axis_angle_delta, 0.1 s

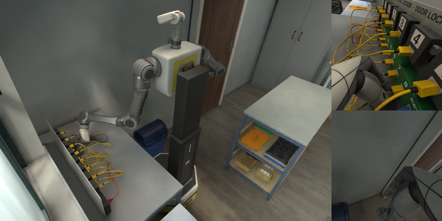R 328 -322 128, 13 11 -99, 64 -77 0, 17, tips 15 27 134, 16 75 135, 7 46 80, -11 44 71. L 303 668 51, 17 65 -74, 97 3 24, 0, tips 17 -39 134, 18 -59 135, 7 -47 72, -11 -45 65. Base. Camera -790 914 1146, 56 -57 -61, -69 -72 4

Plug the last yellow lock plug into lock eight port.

right position: 0.0 0.0 0.0; gripper: 1.7; thumb: 0.0 0.0 0.0; index: 0.0 0.0 0.0; middle: 0.0 0.0 0.0; ring: 0.0 0.0 0.0
left position: 0.0 -0.1 0.0; gripper: 0.6; thumb: -0.1 0.7 0.0; index: -0.1 -0.9 0.0; middle: 0.0 0.0 0.6; ring: 0.0 0.1 0.4
base: 0.0 0.0 0.0
